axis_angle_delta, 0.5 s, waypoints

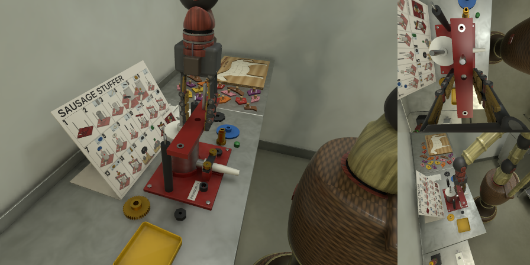R 462 206 252, 0 -1 -100, -96 -28 1, 47. Camera 185 618 560, 45 -68 -58, -83 -56 2

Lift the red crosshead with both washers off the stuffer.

position: -12.2 6.0 -14.1; rotation: 0.78 0.52 0.35 0.2; gripper: 3.6
